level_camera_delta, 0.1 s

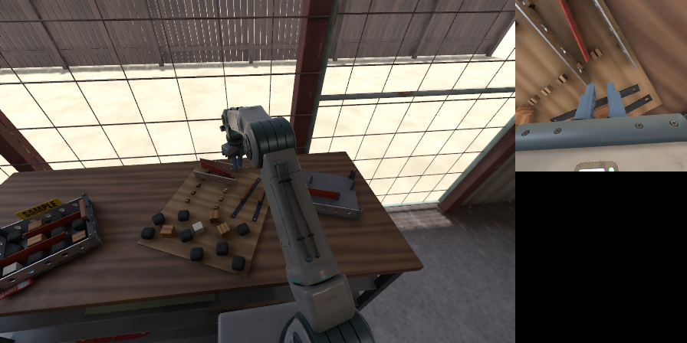R -86 594 688, 0 100 0, 73 0 68, 16. Base. Camera 1564, 0 68 74, 100 0 0

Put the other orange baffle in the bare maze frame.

R451506521500476501500 B500500500
